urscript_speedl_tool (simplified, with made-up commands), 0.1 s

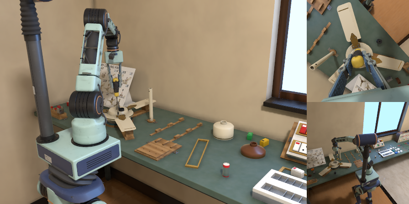R -222 429 1635, 2 100 -2, -96 1 -27, 31. Base. Camera 689, -1 31 95, 100 3 0

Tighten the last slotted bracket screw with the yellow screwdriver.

speedl(in_tool([0.005, 0.003, -0.001, -0.02, 0.02, -1.93]), a=5)
rq_move(215)
set_base([0.000, 0.000, 0.00])
